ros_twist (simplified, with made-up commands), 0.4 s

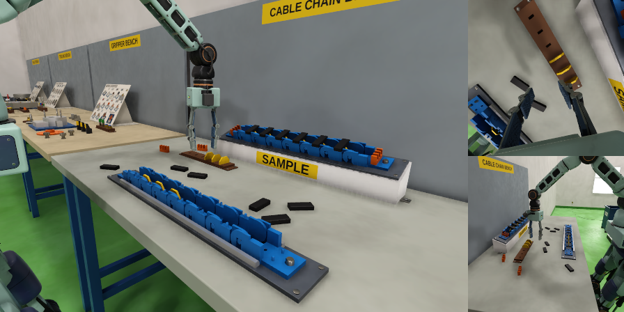R 589 19 89, -1 0 -100, 95 -31 0, 62. Base. Camera 39 -666 282, 69 68 -26, 70 -71 2

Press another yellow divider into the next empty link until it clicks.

twist: {linear: {x: 0.128, y: 0.098, z: -0.022}, angular: {x: -0.01, y: -0.02, z: 0.67}}
gripper: {position: 0.062}
cmd_vel: {linear: {x: 0.000, y: 0.000}, angular: {z: 0.000}}
